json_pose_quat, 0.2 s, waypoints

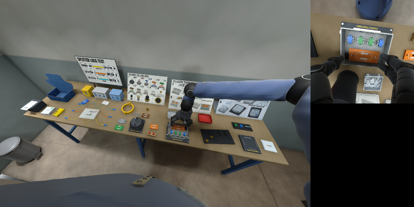R 629 -30 91, -2 0 -100, -18 98 1, 98, tips 0 -61 176, 15 59 178, -15 60 178. Base. Camera 134 21 849, 64 22 -74, 32 -95 0
{"arm": {"position": [0.629, -0.030, 0.091], "rotation": [0.009, 0.092, -0.996, -0.003], "gripper": 0.098, "thumb": [0.000, -0.061, 0.176], "index": [0.015, 0.059, 0.178], "middle": [-0.015, 0.060, 0.178]}, "base": [0.000, 0.000, 0.000]}

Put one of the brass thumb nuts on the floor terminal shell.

{"arm": {"position": [0.624, -0.078, 0.103], "rotation": [0.008, 0.235, -0.972, 0.001], "gripper": 0.073, "thumb": [0.000, -0.053, 0.176], "index": [0.015, 0.040, 0.178], "middle": [-0.015, 0.041, 0.178]}}
